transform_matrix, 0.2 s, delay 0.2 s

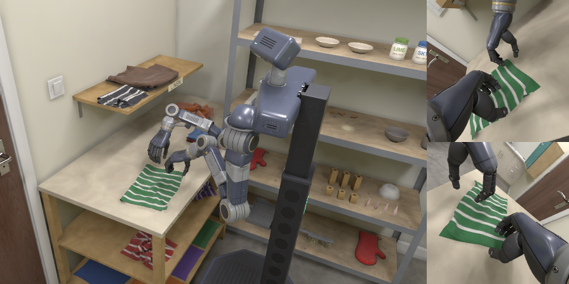R 531 -23 865, 0 7 -100, 4 100 7, 40, tips 15 20 124, 21 74 125, 4 74 126, -13 75 121, -28 77 109. L 405 49 880, 10 0 -99, -99 -3 -10, 46, tips 15 -16 124, 21 -77 125, 4 -77 125, -13 -78 121, -28 -80 109. Base. Camera -207 1261 1837, 30 -81 -50, -92 -39 7
right matrix: -0.999 0.045 0.003 0.531 0.045 0.996 0.072 -0.023 0.000 0.072 -0.997 0.865; gripper: 0.040; thumb: 0.015 0.020 0.124; index: 0.021 0.074 0.125; middle: 0.004 0.074 0.126; ring: -0.013 0.075 0.121; little: -0.028 0.077 0.109
left matrix: 0.028 -0.994 0.102 0.405 -1.000 -0.028 0.003 0.049 0.000 -0.102 -0.995 0.880; gripper: 0.046; thumb: 0.015 -0.016 0.124; index: 0.021 -0.077 0.125; middle: 0.004 -0.077 0.125; ring: -0.013 -0.078 0.121; little: -0.028 -0.080 0.109
base: 0.000 0.000 0.000

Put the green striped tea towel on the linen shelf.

right matrix: -0.997 -0.072 0.004 0.558 -0.072 0.996 0.043 -0.002 -0.007 0.043 -0.999 0.847; gripper: 0.039; thumb: 0.015 0.019 0.124
left matrix: 0.266 -0.962 0.053 0.426 -0.964 -0.266 0.011 0.000 0.003 -0.054 -0.999 0.855; little: -0.027 -0.080 0.109
